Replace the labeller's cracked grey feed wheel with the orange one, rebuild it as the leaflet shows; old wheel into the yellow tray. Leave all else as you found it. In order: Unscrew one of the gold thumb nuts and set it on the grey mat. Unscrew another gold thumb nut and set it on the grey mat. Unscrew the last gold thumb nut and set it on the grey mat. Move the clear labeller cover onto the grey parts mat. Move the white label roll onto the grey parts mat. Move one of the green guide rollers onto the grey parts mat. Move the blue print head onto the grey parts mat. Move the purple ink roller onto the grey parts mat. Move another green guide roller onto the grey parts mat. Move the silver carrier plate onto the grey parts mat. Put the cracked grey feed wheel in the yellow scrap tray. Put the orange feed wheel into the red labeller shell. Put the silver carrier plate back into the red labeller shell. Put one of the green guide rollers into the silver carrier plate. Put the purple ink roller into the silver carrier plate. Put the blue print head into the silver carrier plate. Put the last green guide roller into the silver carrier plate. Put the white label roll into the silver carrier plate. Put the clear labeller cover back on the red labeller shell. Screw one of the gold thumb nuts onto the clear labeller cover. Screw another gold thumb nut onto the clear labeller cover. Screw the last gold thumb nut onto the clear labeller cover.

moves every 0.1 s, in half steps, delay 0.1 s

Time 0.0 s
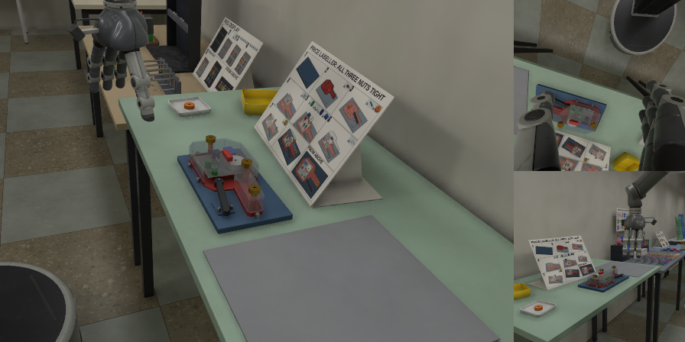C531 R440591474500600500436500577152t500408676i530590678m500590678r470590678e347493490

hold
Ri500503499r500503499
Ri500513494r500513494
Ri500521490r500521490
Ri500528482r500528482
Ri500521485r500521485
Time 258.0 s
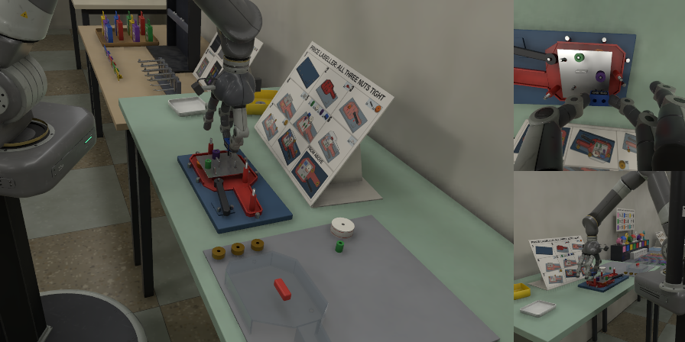C531 R495626502500600500462500592029t500472675i530595676m500525678r470595677e427497463

hold
R500498500500500500500
R500502500
R500508500
R502514499
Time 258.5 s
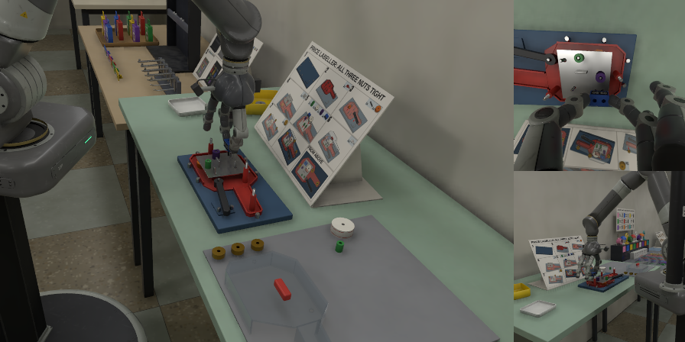C531 R495627502500600500462500592029t500472675i530595676m500525678r470595677e427497463

R502516499
R500518500
R500520500
R500518500
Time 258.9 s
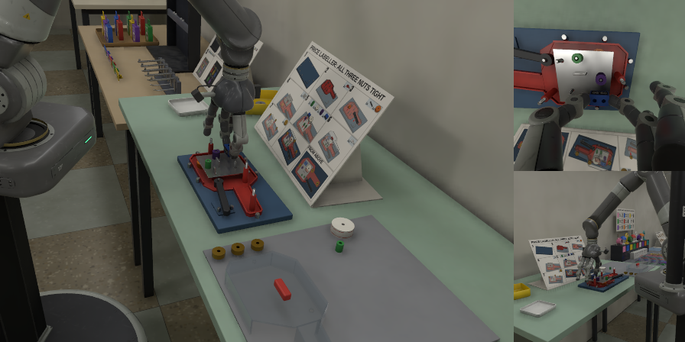C531 R495631502500600500462500592029t500472675i530595676m500525678r470595677e430499464

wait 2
Rt500507498m500489497
Rt500502499m500496499
Rt500499500m500501500
Rt500498500m500502500
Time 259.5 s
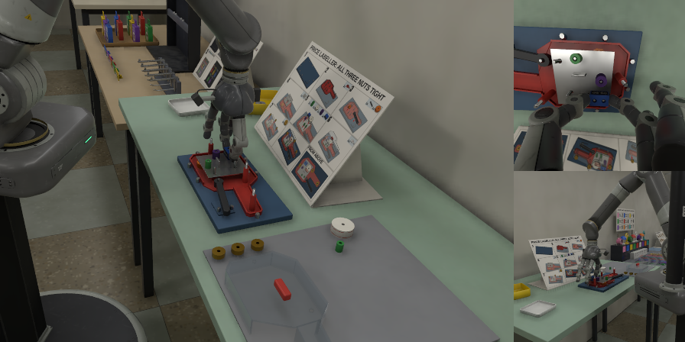C531 R495632502500600500462500592032t500471675i530595676m500526678r470595677e430499464

Rt500497500m500503500
Rt500496500m500504500
Rm500503500
Rt500498500i500511494m500503500r500511494
R500498500i500517491r500517491
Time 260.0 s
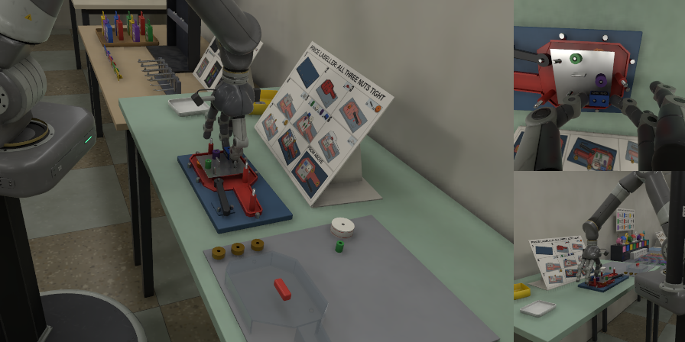C531 R495632502500600500462500592039t500468675i530596675m500530678r470596676e430499464

R500488500i500517491r500519489
R500476500i500519488r500516489
R499472498t500499500i500514490r500512491
R500474500i500510491r500510491
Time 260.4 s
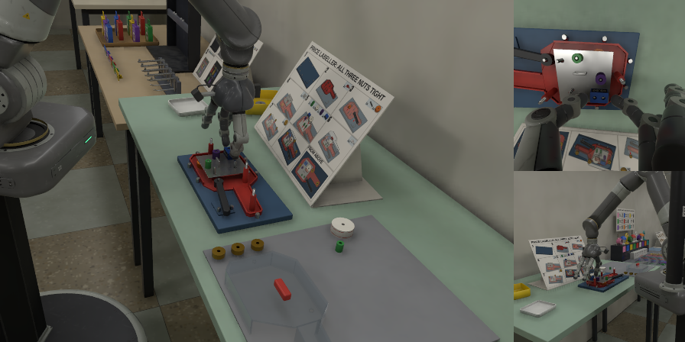C531 R495628502500600500462500592040t500467675i530619662m500531678r470617663e428498463

R500484500i500505495r500507494
Ri500503497
Ri500505496
Rr500501499
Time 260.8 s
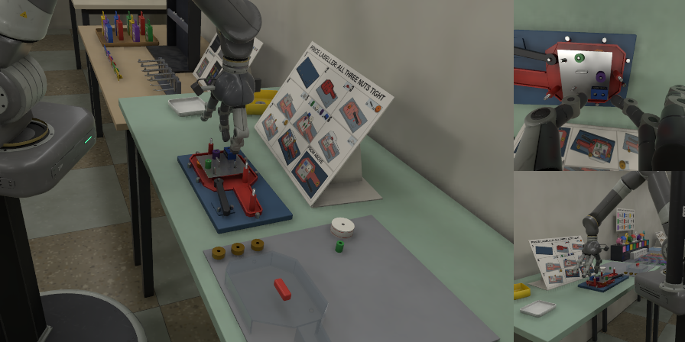C531 R495626502500600500462500592041t500467676i530621661m500531678r470624657e426497463

R500496500t500503500i500504496m500495500
R502480496t500504500
R507466488m500495500
R516466470t500504501m500495500
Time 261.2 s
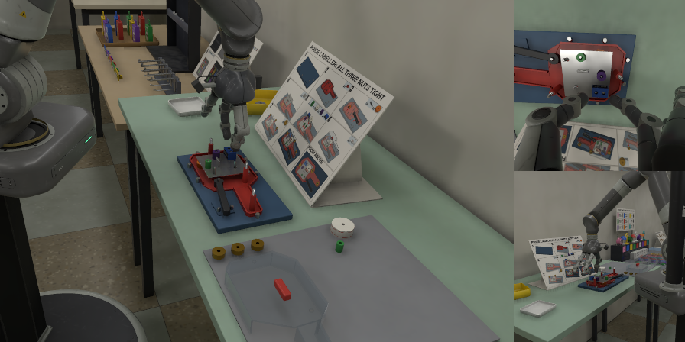C531 R496622500500600500462500592034t500470675i530624657m500527678r470624657e424496463

R525476450t500504500m500495500
R538488427t500504500
R549496411t500501500
R556502399t500504499i500497502m500493498r500498502
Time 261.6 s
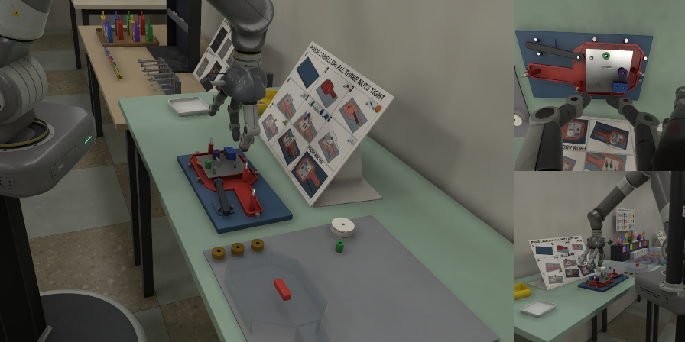C531 R504618485500600500462500592026t500473676i530625657m500522678r470624657e425496458

R558502395t500501500i500500501m500498499r500500501
R557500393t500505499i500497503m500493498r500497503
R557498393t500502500i500502499m500503501r500501499
R555500395499502498500
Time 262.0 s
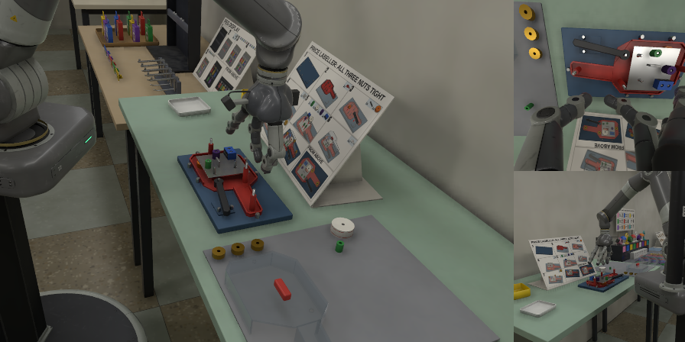C531 R517618461500600501462499592018t500476675i530623658m500517677r470623659e432500450

R556500399499508498500
R552500408499528498500
R553500417499554498500
R559500426497580499500
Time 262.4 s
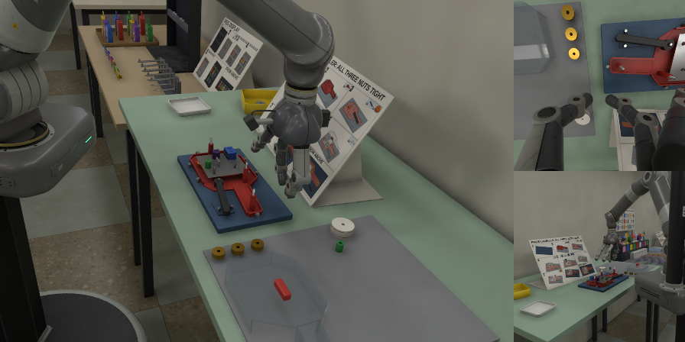C531 R529618440500600501483499599022t500476675i530625657m500521678r470625657e440506444

R565500436498598501500
R574502452500606500500e557546510
R576502470499604498500
R568504484499592498500
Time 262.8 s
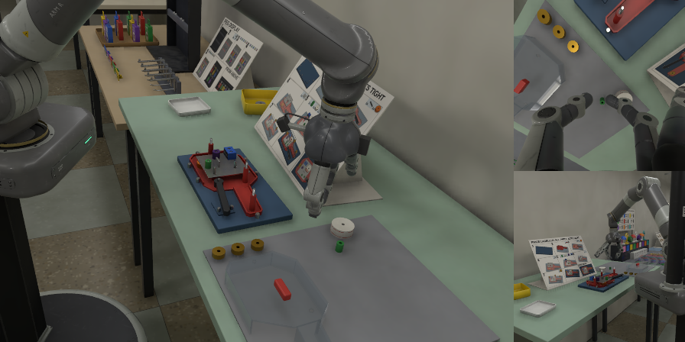C531 R544619429499600501559500581022t500476675i530625657m500521678r470625657e453516445

R557512492499574498500
R537532495499544498500
R523548499499518498500
R512552500
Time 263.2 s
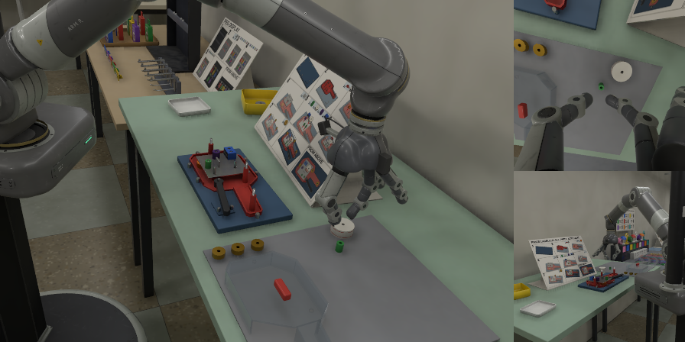C531 R553625427499600500585501553022t500476675i530625657m500521678r470625657e462526446

R503544501
R498526501
R500508500499500498500
hold
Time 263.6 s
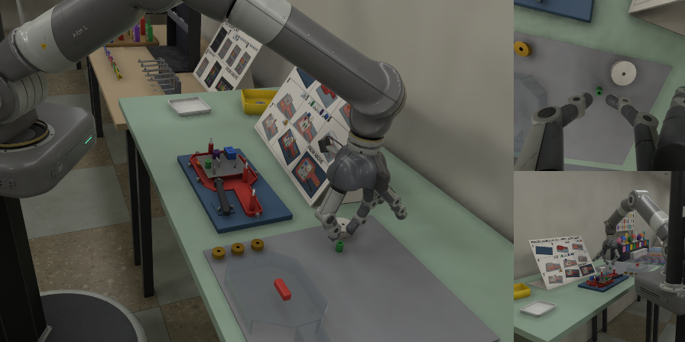C531 R554631427500600500585500553022t500476675i530625657m500521678r470625657e463528446

hold
R497518499
R497536499
R500538500
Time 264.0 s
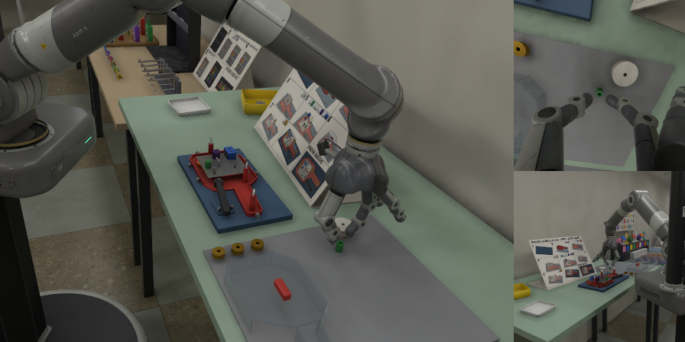C531 R554636427500600500585500553022t500476675i530625657m500521678r470625657e464529445

R501528502
R500514500
hold
hold
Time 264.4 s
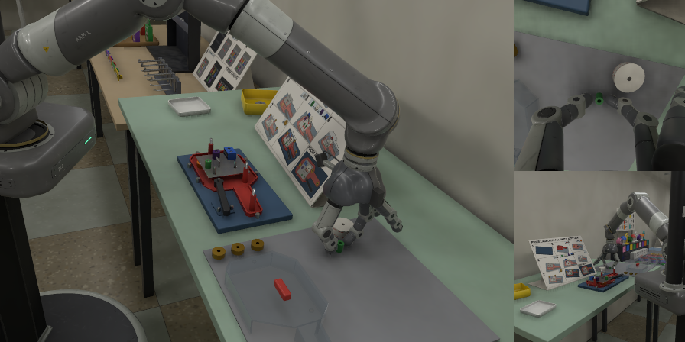C531 R554639427500600500585500553022t500476675i530625657m500521678r470625657e465530445

hold
R500500500t500504500m500495500
hold
Rm500495500
Rt500504500m500495500
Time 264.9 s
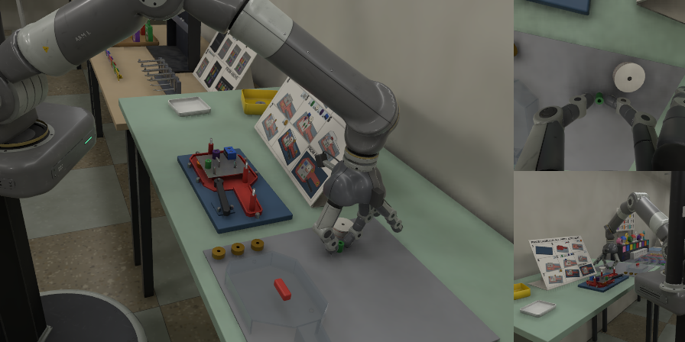C531 R554639427500600500585500553014t500480675i530625657m500517678r470625657e465530445

Rt500504500
Rt500501501m500499500
Rt500502499i500499501m500495497r500499502
Rt500505497i500496504m500489495r500494505
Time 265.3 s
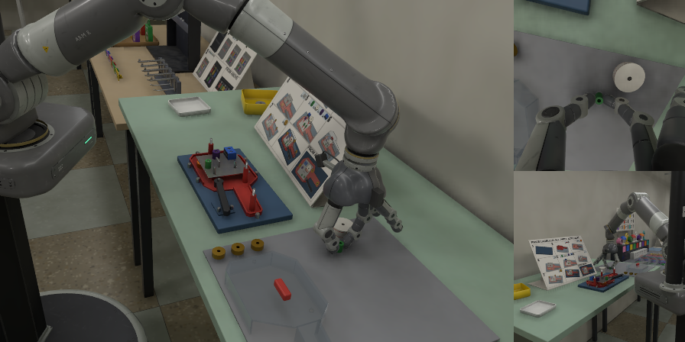C531 R554639427500600500585500553012t500481676i530625657m500516678r470625657e465530445

Rt500508496i500491507m500485493r500493506
Ri500491508m500487495r500490508
R500488500t500508497i500492506m500487495r500493506
R500464500i500492506r500495503
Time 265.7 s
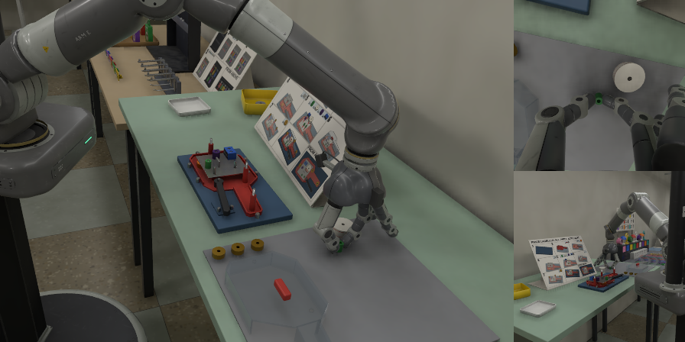C531 R554639427500600500585500553009t500482675i530616665m500514677r470611668e465530445

R498440501i500492505r500497502
R498422501i500492505r500497502
R488424503i500492505r500494504
R468440509i500492505r500496503
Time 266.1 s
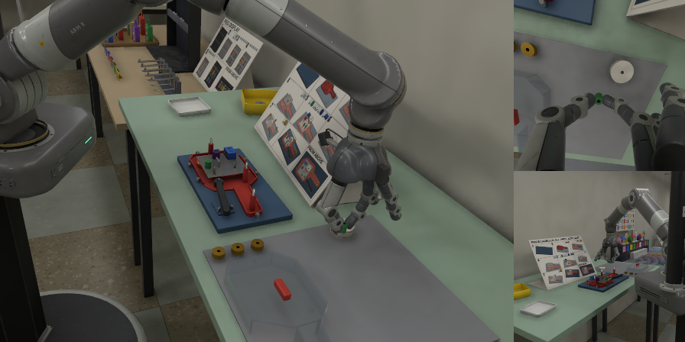C531 R553623428501600500585500553009t500482675i530606671m500514677r470608670e460524446

R442462521
R420484531501502502500
R403496542i500498501r500502498
R393500556501502502500
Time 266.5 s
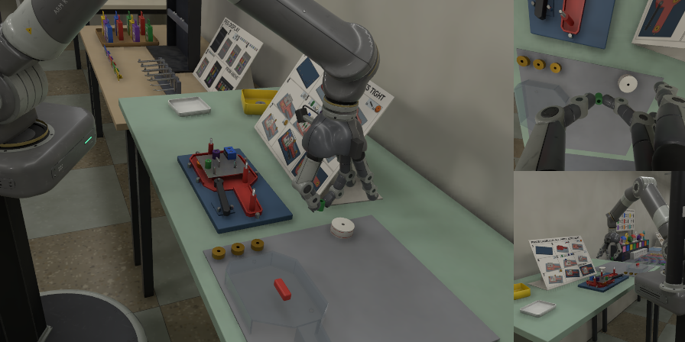C531 R536619434501600500585499552009t500482675i530600674m500514677r470605672e446510450

R392500573501504502500
R397498584i500499500r500497502
R403500590499504503500r500493504
R407500592
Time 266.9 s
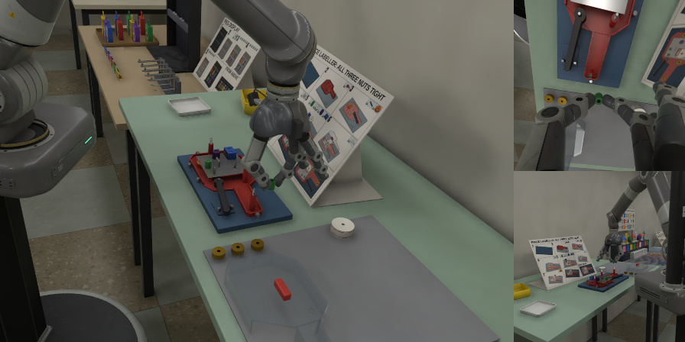C531 R513619452501600500587499550009t500482675i530599675m500514677r470604672e428498457

R411500594501502502500i500497501r500497501
R411500594501502502500r500498501
R419504584
R437510568501502502500i500498501r500497501
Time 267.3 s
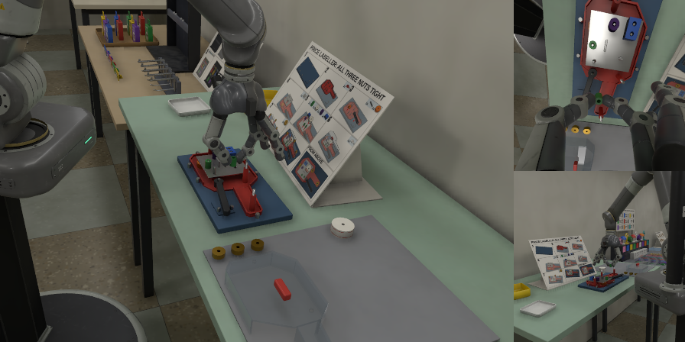C531 R494619473501600500587499549009t500482675i530596676m500514677r470600674e413492462

R457524545
R478538524
R490534511r500497501
R497516502
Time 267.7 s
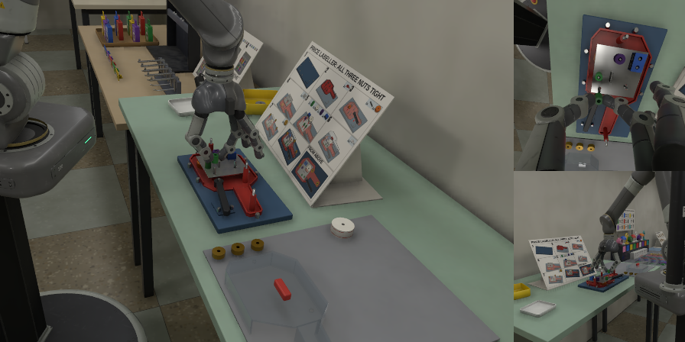C531 R487626480500600500588500548009t500482675i530595676m500514677r470597675e413492463

R500502500500500500500
hold
hold
hold
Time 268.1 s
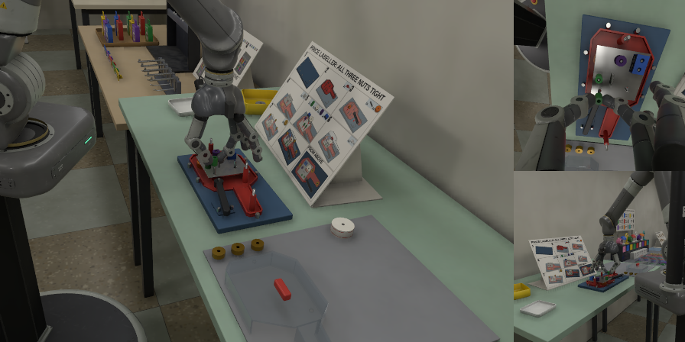C531 R487626480500600500588500548009t500482675i530595676m500514677r470595676e414493464

R502506499
R502512499
R502516499
R500518500
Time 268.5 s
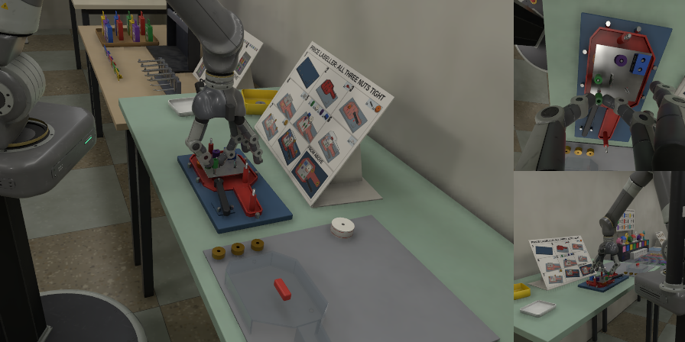C531 R488628479500600500588500548009t500482675i530595676m500514677r470595676e416493464

R500520500
R500520500
R500512500
R500504500
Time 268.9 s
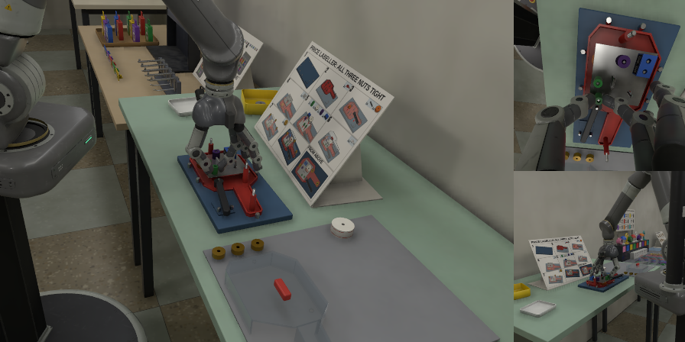C531 R488632480500600500588500548009t500482675i530595676m500514677r470595676e418494464

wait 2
Rt500504499m500494498
Rt500501500m500499500
Rt500498500m500501500
Rt500497500m500503500
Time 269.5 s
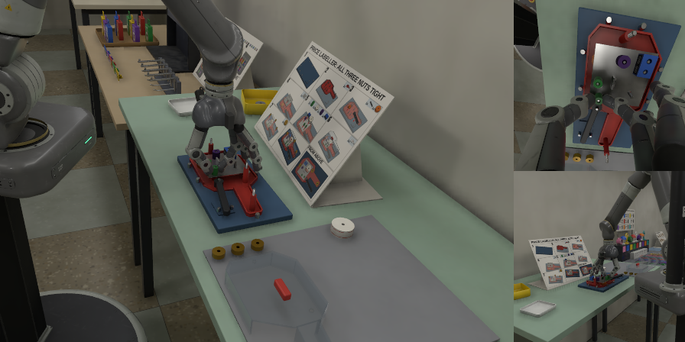C531 R488632480500600500588500548011t500481675i530595676m500515678r470595676e418494464

Rt500497500
hold
Ri500507497m500503500r500507497
Ri500517491m500503500r500518490
R500494500t500499500i500520488m500503500r500520489
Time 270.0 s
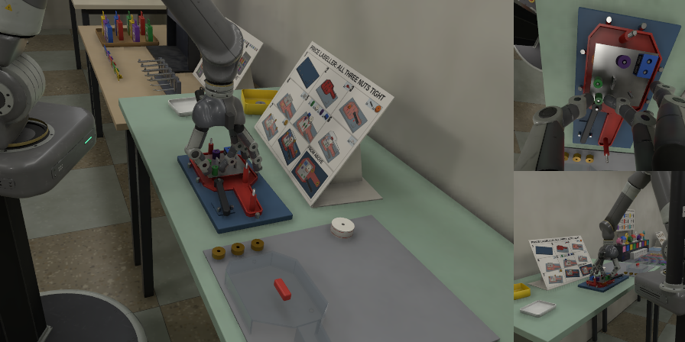C531 R488632480500600500588500548017t500478675i530598675m500518678r470598675e418494464

R500482500i500520486r500518488
R500474500i500513490r500514490
R500472500i500510492r500509492
R500478500i500506495r500507494
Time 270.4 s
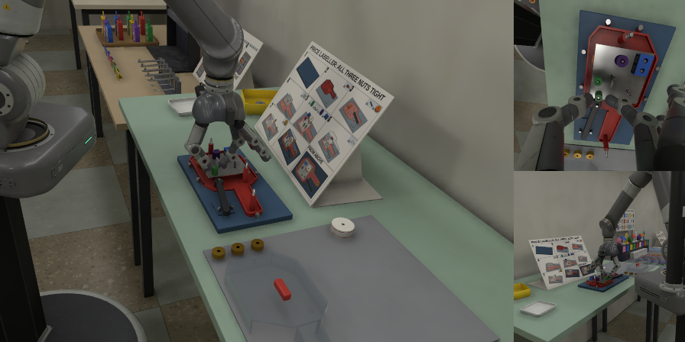C531 R488628480501600500588499548020t500477675i530619661m500520678r470620661e415493464

R500490500m500501500
hold
Ri500501499
hold
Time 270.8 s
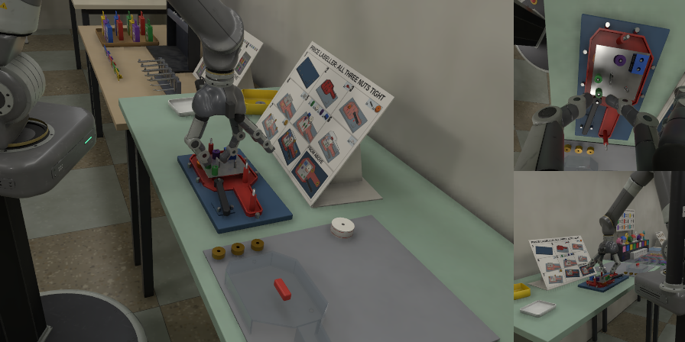C531 R488626480500600500588500548021t500477675i530624657m500521678r470624657e414493464

R501488497t500490500m500509500
R505470492t500482500m500517500
R515462478
R530472461t500489500
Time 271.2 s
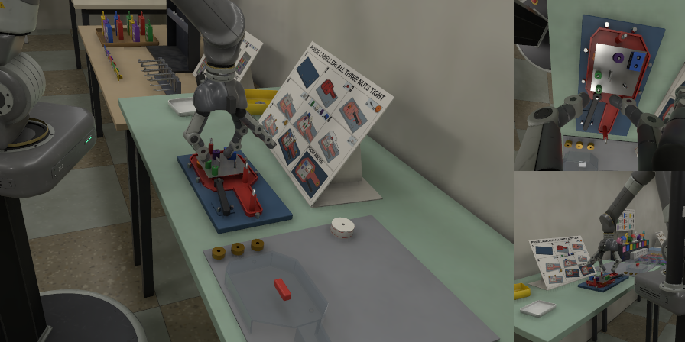C531 R489621477501600500588499548046t500464676i530624657m500534678r470625657e411492463

R548486438
R563494418
R572500405
R575502399
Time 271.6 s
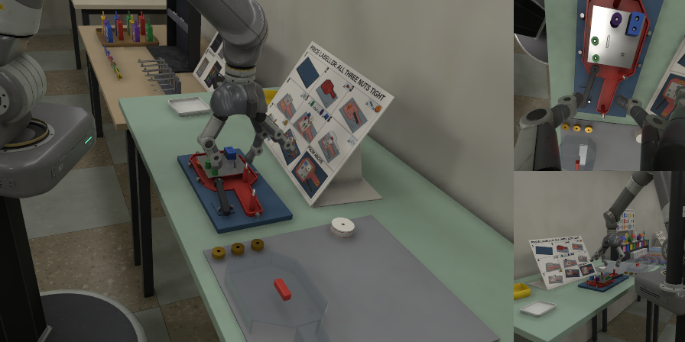C531 R502619460500600500588500548055t500460676i530624657m500538678r470625657e420495459

R577500399
R578500401
R589500413
R603500435499502498500
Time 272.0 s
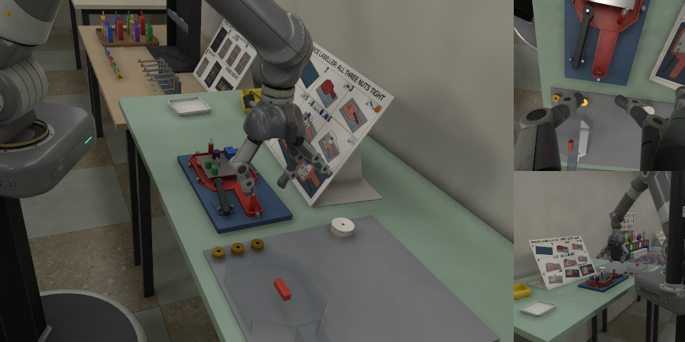C531 R520619439500600501588500548055t500460676i530624657m500538678r470625657e435502452

R615500468
R620502508
R612502532
R596504540
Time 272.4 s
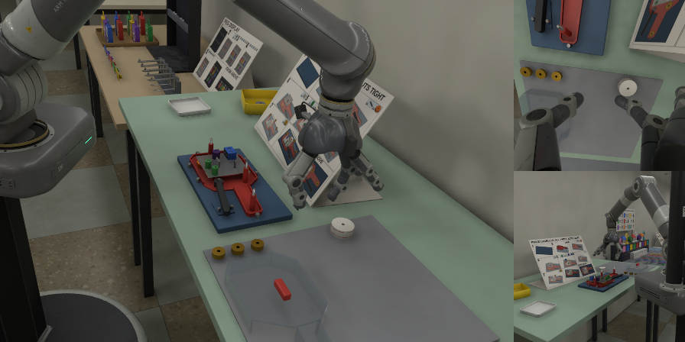C531 R546619437499600500588501547055t500460676i530624657m500538678r470625657e454517451

R572516534
R547540524
R526554514
R510554508
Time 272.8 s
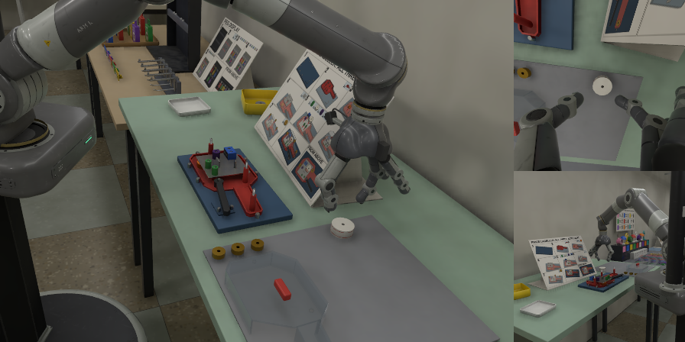C531 R558627442499600500588501547055t500460676i530624657m500538678r470625657e464528452

R501538504
hold
R498502501
R500500500
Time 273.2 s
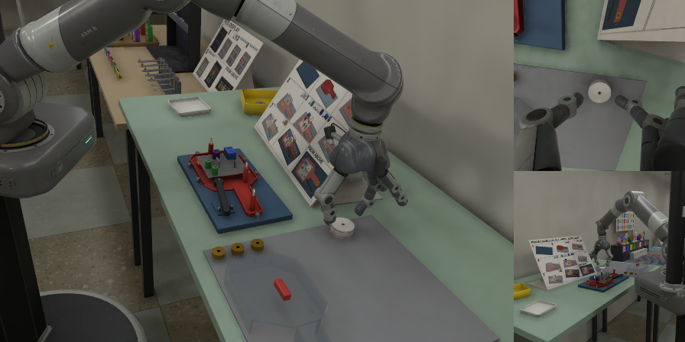C531 R558632442500600500588500547055t500460676i530624657m500538678r470625657e465529452

hold
R500510500
R500526500
R500536500
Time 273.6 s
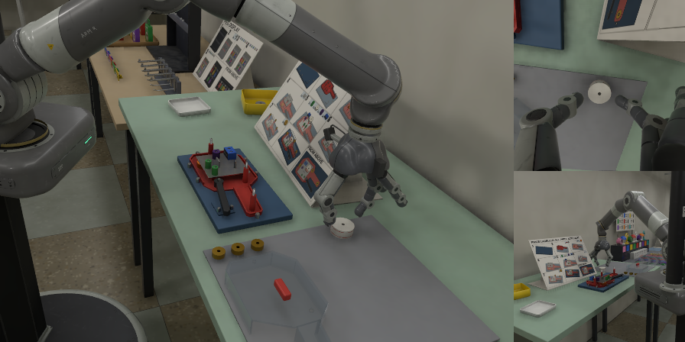C531 R558634442500600500588500547055t500460676i530624657m500538678r470625657e466530452

R500534500
R498524501
hold
hold
